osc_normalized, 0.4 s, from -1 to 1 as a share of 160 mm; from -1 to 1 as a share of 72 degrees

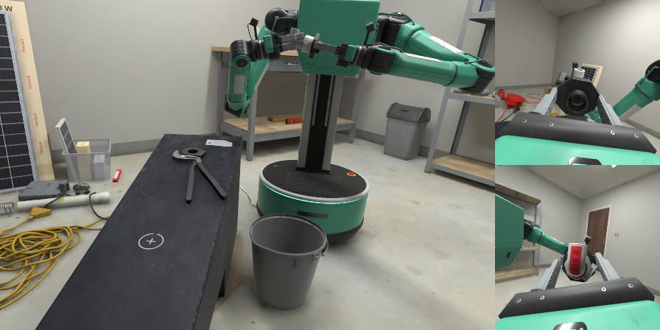R 462 -136 920, -7 96 26, 96 0 27, 70. L 465 -76 906, -7 -98 17, -100 7 0, 75. Camera 1643 -118 874, -93 -14 -33, -16 98 6

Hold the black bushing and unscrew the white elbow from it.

[0.000, -0.030, 0.025, -0.194, 0.064, -0.057, -0.01, 0.000, -0.003, 0.000, 0.000, 0.000, 0.000, -0.18]
